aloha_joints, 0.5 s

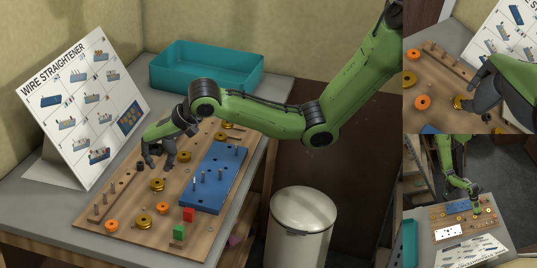R joints 17 15 98 -82 25, 562 -287 91, -1 0 -100, 91 -42 -1, 9, tips 15 29 124, 15 64 126, 6 43 71, -10 40 66. Torso joints 757. Base. Camera 621 657 808, -14 -82 -55, -99 15 2
[0.292, 0.267, 1.713, -1.425, 0.437, 0.10, 0.015, 0.029, 0.124, 0.015, 0.064, 0.126, 0.006, 0.043, 0.071, -0.010, 0.040, 0.066, 0.757, 0.000, 0.000, 0.000]

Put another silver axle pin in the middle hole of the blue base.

[0.592, 0.200, 1.196, -1.167, 0.276, 0.09, 0.015, 0.029, 0.124, 0.015, 0.064, 0.126, 0.006, 0.043, 0.074, -0.010, 0.041, 0.065, 0.757, 0.000, 0.000, 0.001]
